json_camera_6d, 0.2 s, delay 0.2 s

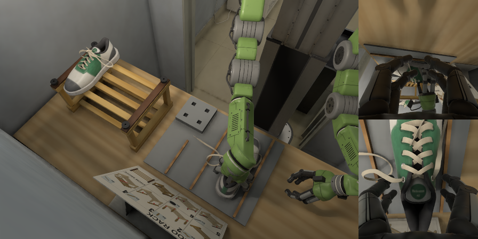R 204 216 977, 11 39 91, 83 47 -31, 100, tips 19 -58 147, 18 58 147, -18 59 147, -18 -58 146. L 405 232 903, -49 22 84, -39 81 -44, 23, tips 18 19 146, 18 -19 146, -18 -8 147, -18 31 147. Base. Camera 1024, -4 -49 -87
{"right": {"position": [0.204, 0.216, 0.977], "rotation": [0.550, -0.789, 0.273, 0.827, 0.471, -0.306], "gripper": 0.100, "thumb": [0.019, -0.058, 0.147], "index": [0.018, 0.058, 0.147], "middle": [-0.018, 0.059, 0.147], "ring": [-0.018, -0.058, 0.146]}, "left": {"position": [0.405, 0.232, 0.903], "rotation": [0.782, 0.541, 0.310, -0.388, 0.811, -0.438], "gripper": 0.023, "thumb": [0.018, 0.019, 0.146], "index": [0.018, -0.019, 0.146], "middle": [-0.018, -0.008, 0.147], "ring": [-0.018, 0.031, 0.147]}, "base": [0.000, 0.000, 0.000]}

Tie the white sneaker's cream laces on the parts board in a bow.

{"right": {"position": [0.202, 0.208, 0.959], "rotation": [0.551, -0.789, 0.273, 0.827, 0.471, -0.306], "gripper": 0.100, "thumb": [0.019, -0.058, 0.147], "index": [0.018, 0.058, 0.147], "middle": [-0.018, 0.058, 0.147], "ring": [-0.018, -0.058, 0.146]}, "left": {"position": [0.405, 0.232, 0.903], "rotation": [0.782, 0.541, 0.310, -0.388, 0.811, -0.438], "gripper": 0.023, "thumb": [0.018, 0.020, 0.146], "index": [0.018, -0.020, 0.146], "middle": [-0.018, -0.007, 0.146], "ring": [-0.018, 0.031, 0.146]}, "base": [0.000, 0.000, 0.000]}
